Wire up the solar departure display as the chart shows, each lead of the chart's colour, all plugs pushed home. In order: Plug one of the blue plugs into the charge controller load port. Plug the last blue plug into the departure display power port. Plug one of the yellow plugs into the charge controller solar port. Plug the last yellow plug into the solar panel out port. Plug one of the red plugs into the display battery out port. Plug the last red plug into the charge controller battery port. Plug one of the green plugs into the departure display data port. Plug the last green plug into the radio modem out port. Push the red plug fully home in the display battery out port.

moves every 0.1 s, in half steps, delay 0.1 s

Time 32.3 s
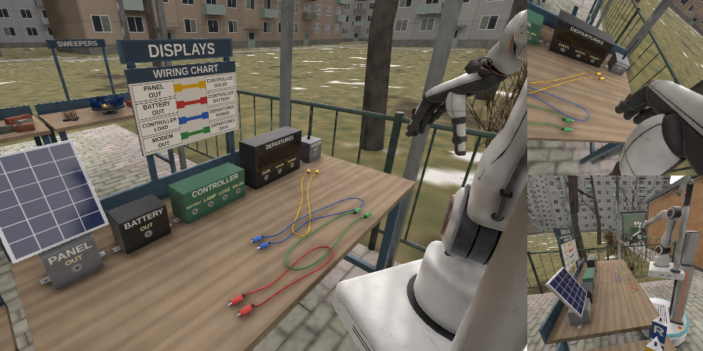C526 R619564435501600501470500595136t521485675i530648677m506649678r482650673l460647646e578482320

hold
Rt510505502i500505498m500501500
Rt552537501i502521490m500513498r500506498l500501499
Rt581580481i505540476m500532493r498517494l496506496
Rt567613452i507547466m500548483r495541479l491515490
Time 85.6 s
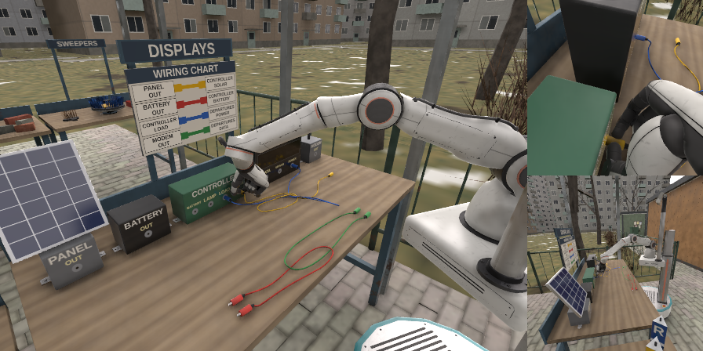C526 R476639492458589519573521565000t524552654i526579656m509564589r485561580l469559572e573540423

R490494508t504525486i505476485r500500499
R488492510
hold
hold
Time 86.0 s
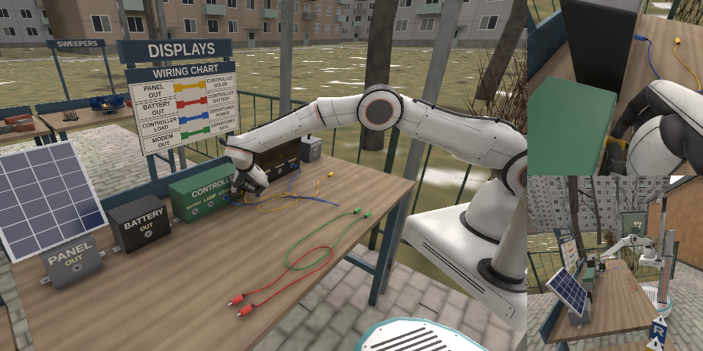C526 R476639492458589519573521565000t523552654i526579657m509564589r485561580l469559572e572540423

hold
R498496504500500500500t503513494i503487493
R502496500t501500500i500499500l500500501
R504498500t500499500i500501500l500500501
R504496500t500498500i499502500l501500500
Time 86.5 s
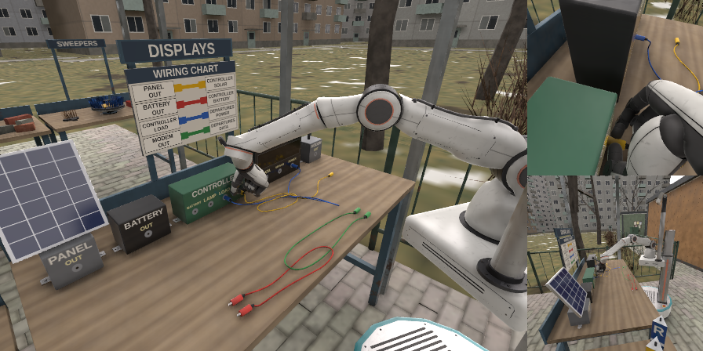C526 R476639492458589519573521565000t522552654i527579657m509564589r485561579l469559572e573540423

R510482496500500500500i499502500l501500500
R522466490t500498500i499502500
R538448487500502500500t501494500i499507500m500498506r500498505l501498503
R556440491500508498500t501496500m500499508l501496505
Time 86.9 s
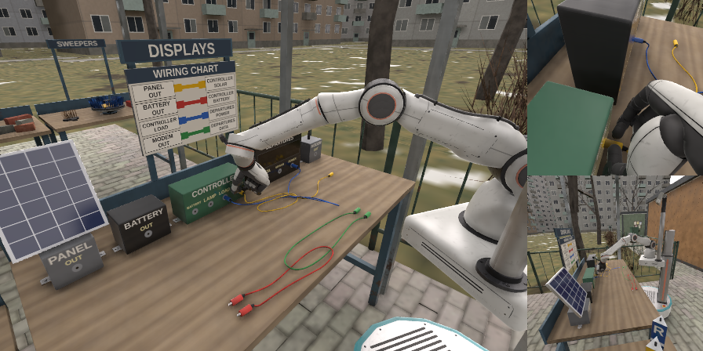C526 R477636492457588519573521565003t522549655i525582657m509564589r485561579l469559572e574535423

R578448513500522496500t502498500m500500508r501496506l501498507
R599464536500534492500m500500508r500498508l501499504
R611476550502542490500m500500503
R615478554502546490500i500500499m500500503r500501505l500500502
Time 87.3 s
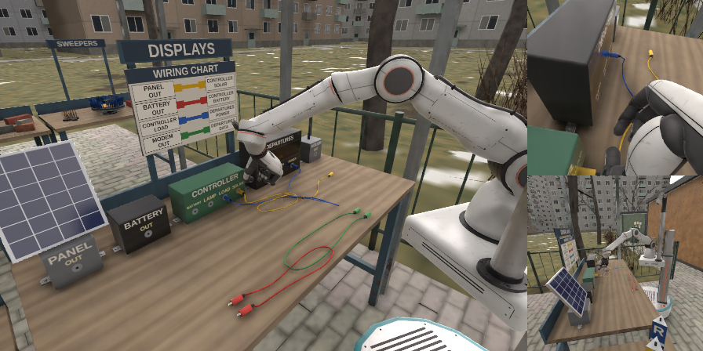C526 R493625494462589525582519554010t524545655i525589657m509563599r486557588l469556579e581522423

R613482554502546490500m500500503r500500503l500500502
R613490556500544490500l501500502
R615500558500546490500m500500503l501500503
R613508556502546490500r500500501
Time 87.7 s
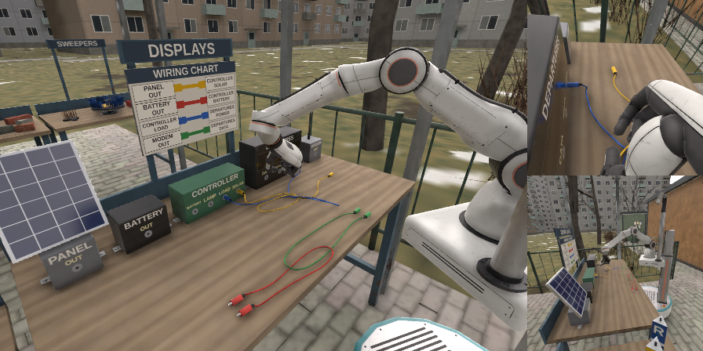C526 R519622507478591535596514525010t524545655i525589656m509562603r486557593l469556582e586519429

R613518556502546488500l500500502
R613526556502544488500
R613534556502544490500
R607538554502544490500
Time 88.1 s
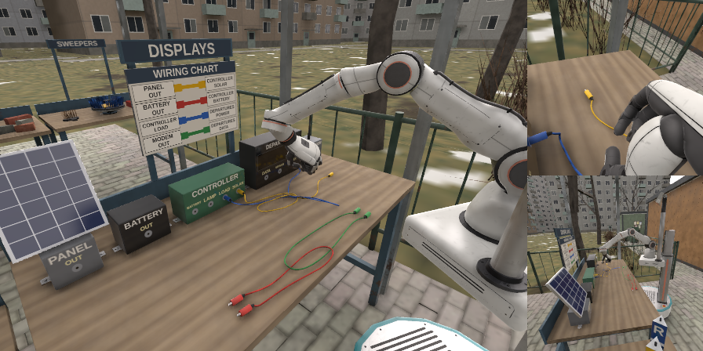C526 R543626519496592540599507492009t524545655i525589656m509562605r486557594l470556584e589523439

R603538552502542490500
R593536546502536492500
R575526537502528494500
R548516523502518496500
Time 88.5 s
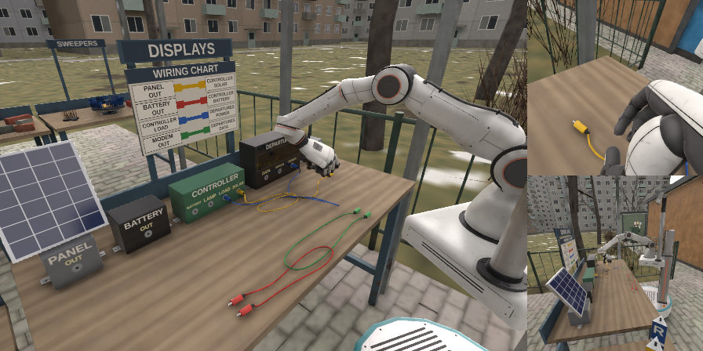C526 R566634531514591539593502463009t524545655i525589656m509562605r486557594l469556584e593532451

R522506510502508498500
hold
hold
hold
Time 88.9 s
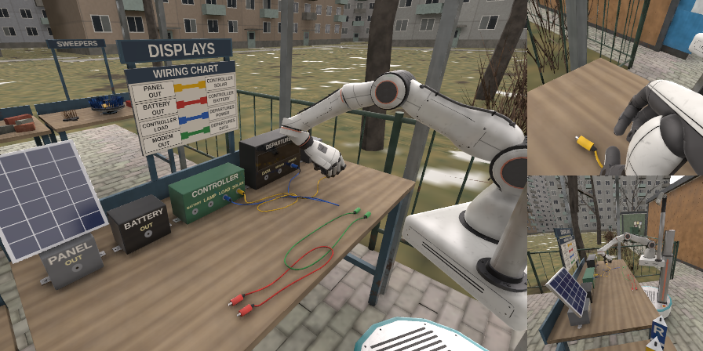C526 R572636534519590538589501455009t524545655i525589656m509562605r486557594l469556584e594535455

R508504510500502502500
R514512522500504504500
R525524536502506506500
R529530543504508506500
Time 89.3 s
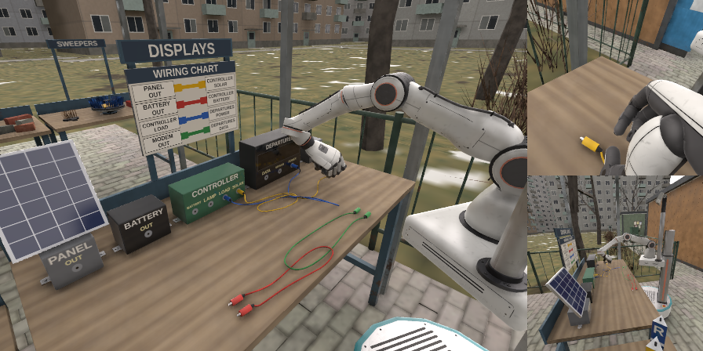C526 R574639537518591538588502453009t524545655i525589656m509562605r486557594l469556584e595537456

R529532539504506506500
R519532528502504506500
R510528514
R504520504
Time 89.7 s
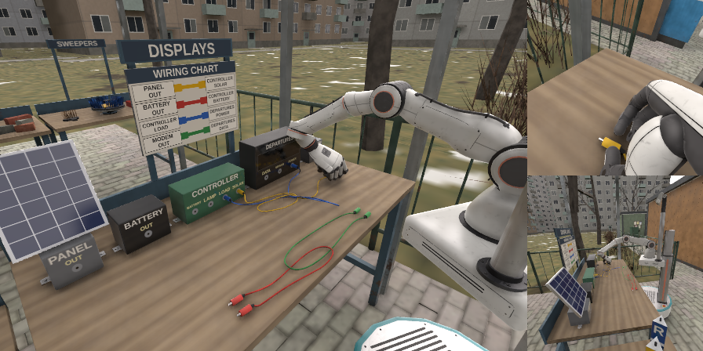C526 R579645544517591539586506449009t524545655i525589656m509562605r486557594l469556584e597543461

R502510498
R502502498
hold
Ri500500501
Rt500502500i500499501
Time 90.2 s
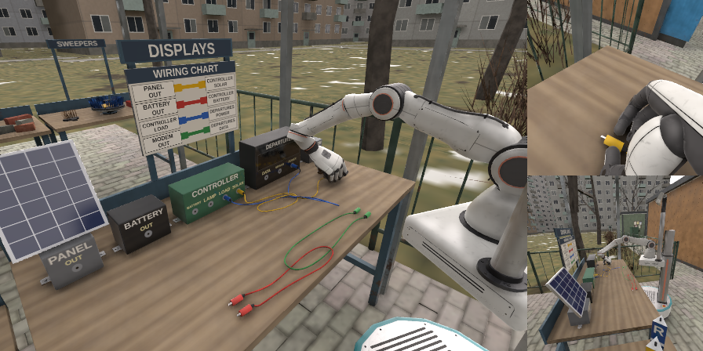C526 R579648545517590539586506449009t524545655i525589655m509562605r486557594l469556584e597545462

Rt500505500i500496501
hold
Ri500496501
Rt500502500i500496501
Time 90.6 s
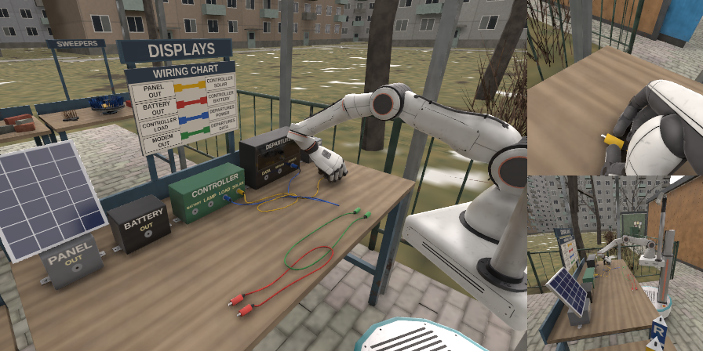C526 R579648545517590539586506449005t524548655i525586656m509562605r486557594l469556584e597545462

Rt500502500i500496501
Rt500498500i500501500
Rt500502498i500498498m499500499r500501499l501500499
Rt501506497i501494497m500499495r500500496l501501496
